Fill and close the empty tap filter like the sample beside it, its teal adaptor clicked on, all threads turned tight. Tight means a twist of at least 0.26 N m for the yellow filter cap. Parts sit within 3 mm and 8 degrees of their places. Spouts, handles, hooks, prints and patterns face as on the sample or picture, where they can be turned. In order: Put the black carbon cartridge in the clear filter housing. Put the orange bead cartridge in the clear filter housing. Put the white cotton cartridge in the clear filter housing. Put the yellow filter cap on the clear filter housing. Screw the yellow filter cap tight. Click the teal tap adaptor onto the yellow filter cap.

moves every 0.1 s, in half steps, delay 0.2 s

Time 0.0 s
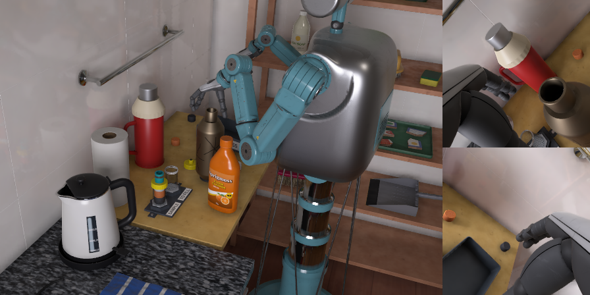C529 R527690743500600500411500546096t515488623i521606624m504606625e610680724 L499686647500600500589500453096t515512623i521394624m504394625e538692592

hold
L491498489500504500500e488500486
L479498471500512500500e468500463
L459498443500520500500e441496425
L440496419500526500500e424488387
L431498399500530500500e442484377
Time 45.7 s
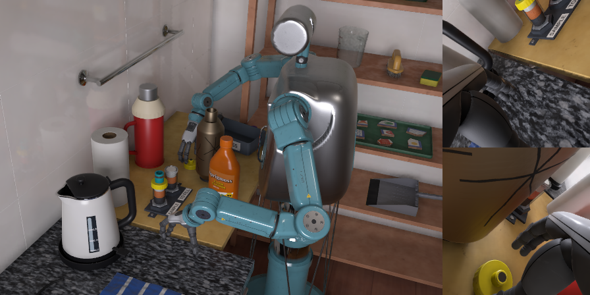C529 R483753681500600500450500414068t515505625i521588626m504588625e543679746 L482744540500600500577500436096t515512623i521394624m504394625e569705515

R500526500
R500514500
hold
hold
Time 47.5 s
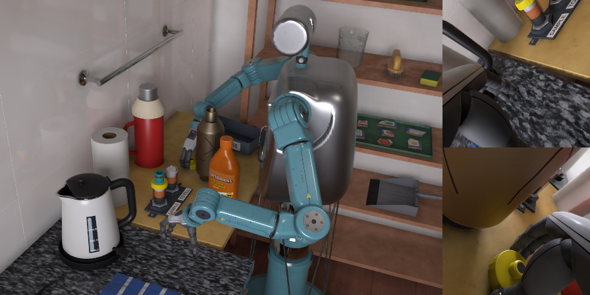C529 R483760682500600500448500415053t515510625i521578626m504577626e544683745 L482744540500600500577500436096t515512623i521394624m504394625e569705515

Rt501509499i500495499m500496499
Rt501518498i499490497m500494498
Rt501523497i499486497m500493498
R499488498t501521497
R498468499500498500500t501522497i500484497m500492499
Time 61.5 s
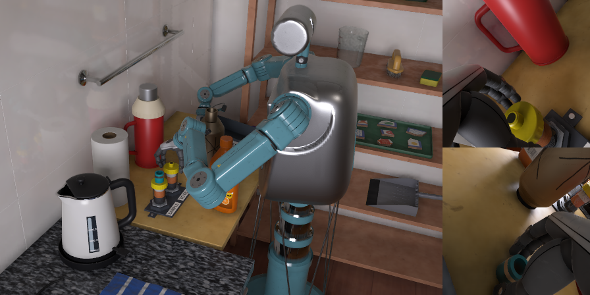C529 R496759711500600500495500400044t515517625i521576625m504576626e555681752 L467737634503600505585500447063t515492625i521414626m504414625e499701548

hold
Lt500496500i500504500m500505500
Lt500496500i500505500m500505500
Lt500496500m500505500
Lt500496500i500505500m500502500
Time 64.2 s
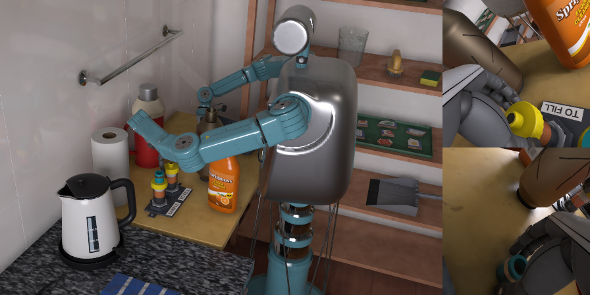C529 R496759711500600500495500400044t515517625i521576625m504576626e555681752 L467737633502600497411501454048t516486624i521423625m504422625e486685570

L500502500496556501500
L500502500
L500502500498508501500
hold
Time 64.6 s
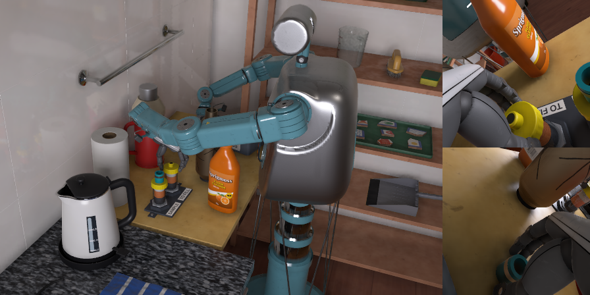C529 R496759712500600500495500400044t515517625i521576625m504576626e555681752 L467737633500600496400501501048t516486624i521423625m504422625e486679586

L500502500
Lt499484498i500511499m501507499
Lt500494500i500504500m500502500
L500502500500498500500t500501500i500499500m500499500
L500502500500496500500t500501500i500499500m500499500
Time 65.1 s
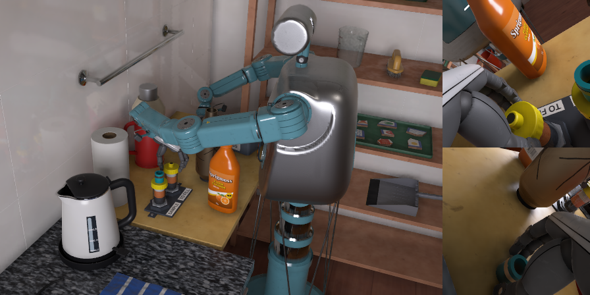C529 R496759711500600500495500400044t515517625i521576625m504576626e555681752 L467737633500600495400500502049t516486624i521423626m504422625e486679587

Lt500501500i500498500m500498500
L500502500500498500500t500502500i500498500m500498500
L500502500500494500500t500505500i500494500m500494500
L500500500500476500500t499505500i500493500e493500475
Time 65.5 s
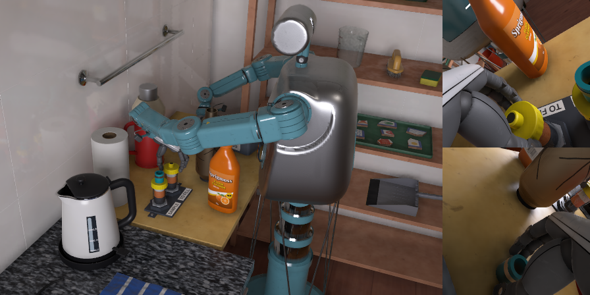C529 R496759711500600500495500400044t515517625i521576625m504576626e555681752 L467737633500600495400500501053t516488624i521420626m504420625e486679587

L500498500500454500500t499503500i500495500
L500498500500430500500
L502500499500412500500
L502500499500404500500
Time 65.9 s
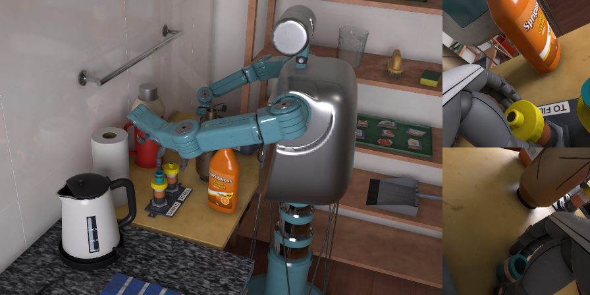C529 R496759712500600500495500400044t515517625i521576625m504576626e555681752 L467737633501600495401500483063t515492624i521414626m504415625e485680582

L501498502500402500500e516520398
L501498502500402500500
L501498502502402499500
L500500500502402499500
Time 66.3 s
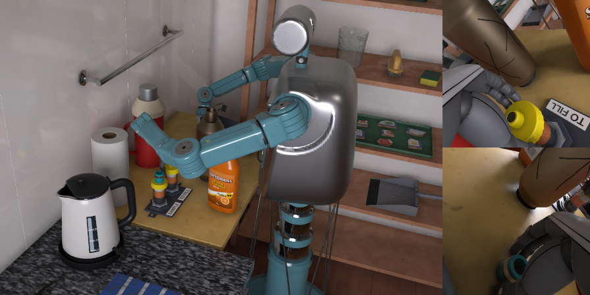C529 R496759711500600500495500400044t515517625i521576625m504576626e555681752 L467737633503600496433499426063t515492624i521414626m504414625e486685562

L500500500500402500500
L502502501500402500500
L501500504502402499500
L501500504502402499500
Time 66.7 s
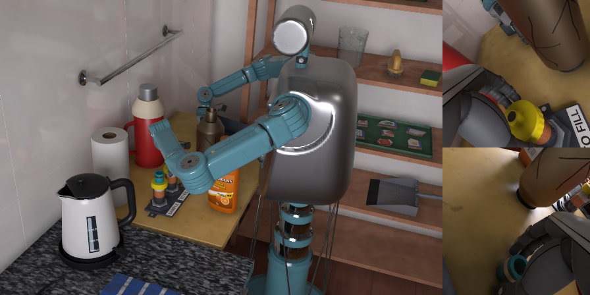C529 R496759711500600500495500400044t515517625i521576625m504576626e555681752 L467737634505600499507499400063t515492624i521414626m504414625e491687545

L499498502502404499500
L497498503501416502500
L496500501501432502500
L498500501500460500500
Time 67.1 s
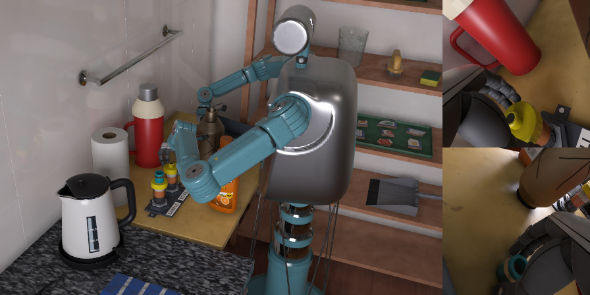C529 R496759711500600500495500400044t515517625i521576625m504576626e555681752 L468737634504600503569499428063t515492624i521414626m504414625e496692542

L500500500500484500500
hold
hold
Lt500497500i500502500m500503500
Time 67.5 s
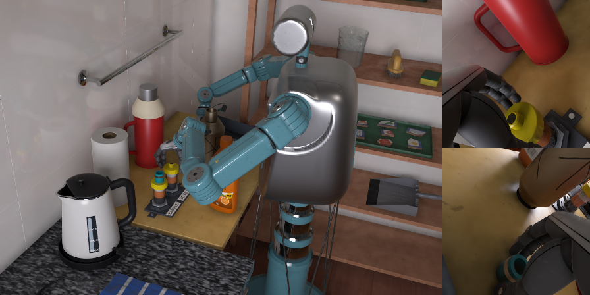C529 R496759711500600500495500400044t515517625i521576625m504576626e555681752 L467737634503600504585500447063t515492624i521414626m504414625e497697547

Lt500494500i500504500m500505500
hold
Lt500495500i500504500m500505500
Lt500496500i500505500m500505500
Lt500501500m500505500
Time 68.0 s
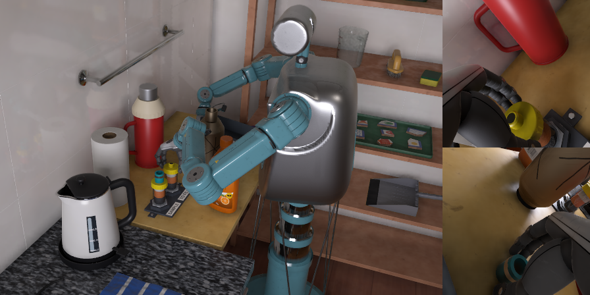C529 R496759711500600500495500400044t515517625i521576625m504576626e555681752 L467737634503600504585500447055t515488624i521417626m504419625e497697547

Li500505500m501500500
Lt500496500i500502500m500501500
Lt500486499i500506499m500503499
Lt501478497i500510498m500507498
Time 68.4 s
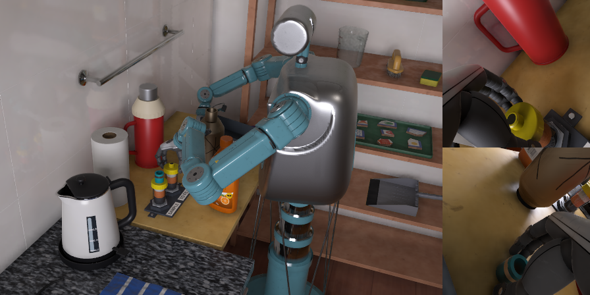C529 R496759711500600500495500400044t515517625i521576625m504576626e555681752 L467737634503600504585500447053t515489625i521421626m504421626e497697547

L500500500500504500500t501478496i500513498m500508498
L500502500500526500500t501478496i499514498m500509498
L499502498500552500500
L501502498500576500500m501509498
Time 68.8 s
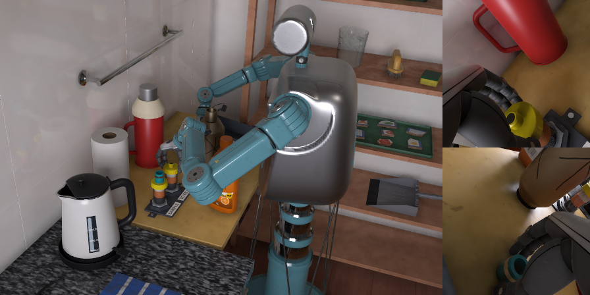C529 R496759711500600500495500400044t515517625i521576625m504576626e555681752 L467737635503600504583500444049t516485624i522422625m503421625e497697547

L499502498499590498500
L499504498499594498500
L499504498500594500500
L499504498502596499500
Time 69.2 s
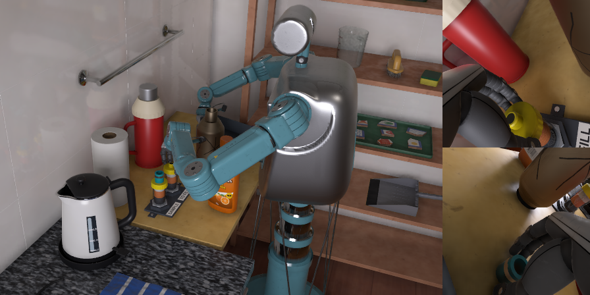C529 R496759711500600500495500400044t515517625i521576625m504576626e555681752 L468737634505600501540499409048t516486624i521422625m504422625e495690542

L498504499500598500500
L498502499500598500500
L499502498499598498500
L499504498499600498500
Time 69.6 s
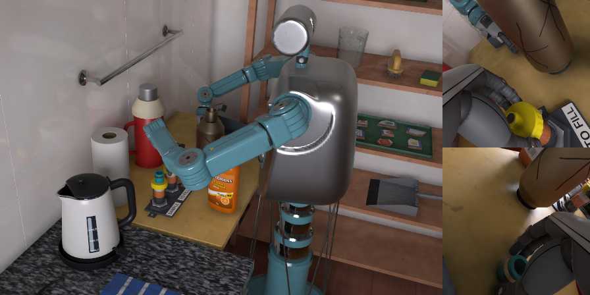C529 R496759711500600500495500400044t515517625i521576625m504576626e555681752 L468737634504600498473500404048t517486624i521422625m504422625e490686548

L499504498500600500500
L500504500498600501500
L500504500498598501500e493470606
L498502501498586501500t498478496
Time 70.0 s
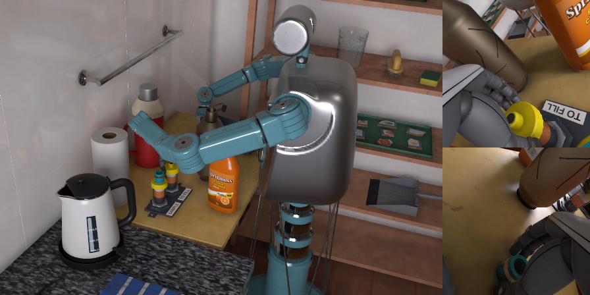C529 R496759711500600500495500400044t515517625i521576625m504576626e555681752 L467737633503600497417500445048t517486624i521422625m504422625e485684566

L498502501498570501500
L500502500498544501500
hold
hold
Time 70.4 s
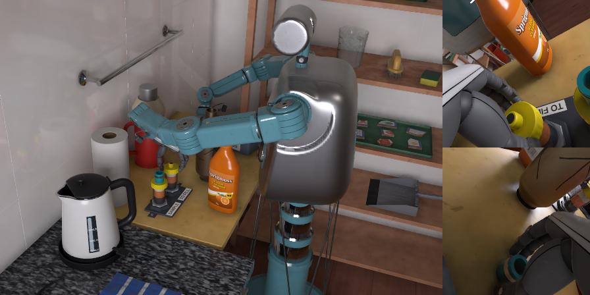C529 R496759711500600500495500400044t515517625i521576625m504576626e555681752 L467737633500600495400500498048t516486624i521422625m504422625e485679585

hold
Lt500488498i500508499m500505499
L500502500500498500500t500499500i500501500m500501500
Lt500501500i500499500m500499500
L500502500500498500500t500501500i500498500m500498500
L501502502500498500500t500501500i500498500m500498500
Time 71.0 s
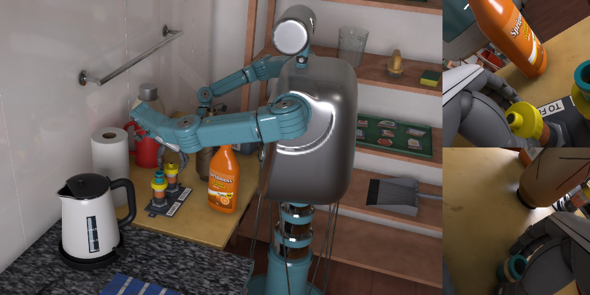C529 R496759711500600500495500400044t515517625i521576625m504576626e555681752 L467737633500600495400500501050t515487624i521422625m503421625e485678587

L500502500500494500500t500502500i500497500m500497500
L500502500500476500500t500506500i500493500m500494500
L500500500500452500500t500505500i500494500
L502500499500428500500t500503500i500497500
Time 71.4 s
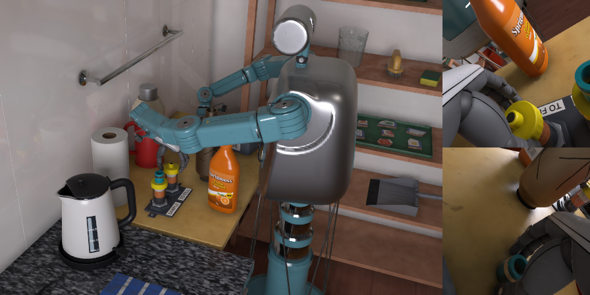C529 R496759711500600500495500400044t515517625i521576625m504576626e555681752 L467737633500600495400500500054t516488624i521420625m503419625e485679586

L502500499500412500500e498518407
L502500499500404500500m501500500
L501498502500400500500
L501498502500400500500
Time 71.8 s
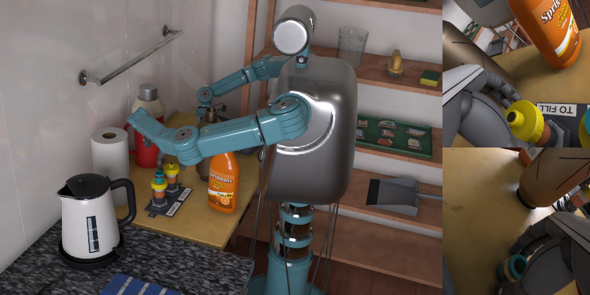C529 R496759711500600500495500400044t515517625i521576625m504576626e555681752 L467738633502600495412499453064t515493624i521414626m503414625e485682572

L500500500502402499500t500499500
L500500500502402499500e522502419
L502500501502402499500
L503500503502404499500e527518455
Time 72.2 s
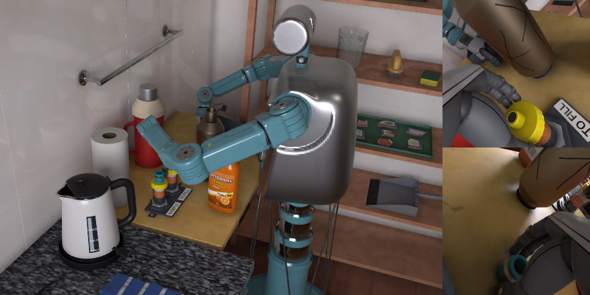C529 R496759711500600500495500400044t515517625i521576625m504576626e555681752 L467737634504600497465499406064t515493624i521414626m504414625e489685552

L501500504502404499500
L499500502502402499500
L498498501500404500500
L496498501500414500500
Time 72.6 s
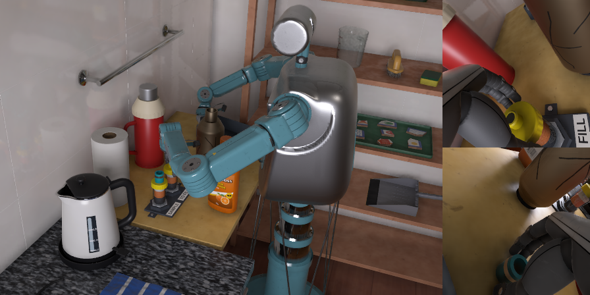C529 R496759712500600500495500400044t515517625i521576625m504576626e555681752 L468737634505600500525499403063t515492624i521414626m504414625e494688542

L496500501500428500500
L498500501501456502500
L498500501501482502500
hold
